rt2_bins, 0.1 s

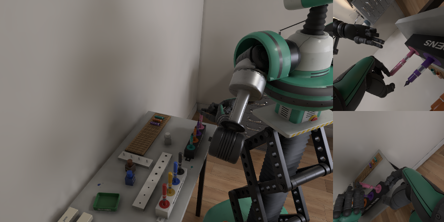R 330 92 105, -29 91 -29, 90 16 -39, 27, tips 15 26 124, 24 68 125, 6 67 125, -10 40 66, -22 39 60. L 316 212 153, 86 50 2, -49 84 23, 11, tips 15 -29 124, 15 -65 125, 6 -44 74, -9 -40 66, -21 -39 59. Base. Camera -600 816 840, 77 -35 -54, -41 -91 0

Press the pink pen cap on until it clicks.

0 128 128 128 128 128 128 183 128 128 128 128 128 128 128 128 128 128 128 128 128 128 128 128 128 128 128 128 128 222 128 128 128 128 128 128 128 128 128 128 128 128 128 128 128 128 128 128
